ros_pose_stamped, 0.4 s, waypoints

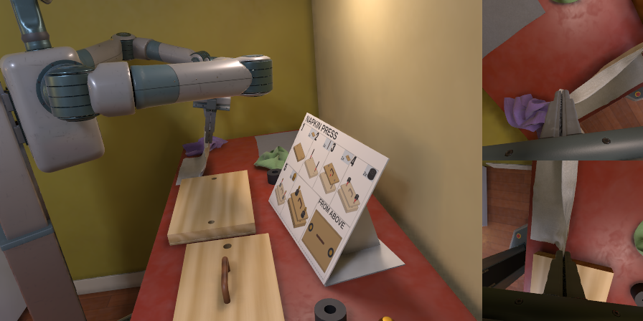R 513 53 154, -21 12 -97, 83 -50 -25, 2. L 624 241 154, -1 0 -100, -83 -55 0, 1. Base. Camera -57 -1135 565, 47 81 -36, 83 -54 -14
right_pose: {position: {x: 0.5132, y: 0.0528, z: 0.1537}, orientation: {x: -0.864, y: -0.488, z: 0.064, w: 0.106}}
right_gripper: {position: 0.0018}
left_pose: {position: {x: 0.6240, y: 0.2412, z: 0.1535}, orientation: {x: -0.881, y: 0.473, z: 0.004, w: 0.000}}
left_gripper: {position: 0.0012}
base: {forward: 0.0000, left: 0.0000, turn_left: 0.000}

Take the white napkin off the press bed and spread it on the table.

right_pose: {position: {x: 0.5759, y: 0.0159, z: 0.0697}, orientation: {x: -0.891, y: -0.416, z: 0.102, w: 0.153}}
right_gripper: {position: 0.0000}
left_pose: {position: {x: 0.6887, y: 0.2017, z: 0.0626}, orientation: {x: -0.937, y: 0.349, z: 0.002, w: -0.001}}
left_gripper: {position: 0.0000}
base: {forward: 0.0001, left: 0.0001, turn_left: 0.000}
